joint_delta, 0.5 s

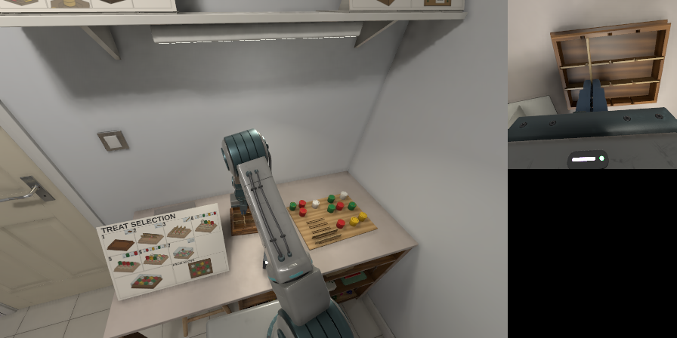R joints -12 52 -10 99 16 26 -2, 599 33 81, 7 -1 -100, -11 -99 1, 1. Torso joints 594. Base. Head -14 40. Camera 6 130 855, 74 -19 -64, -24 -97 0

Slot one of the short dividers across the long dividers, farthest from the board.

R494513504489501496504499 B500500500
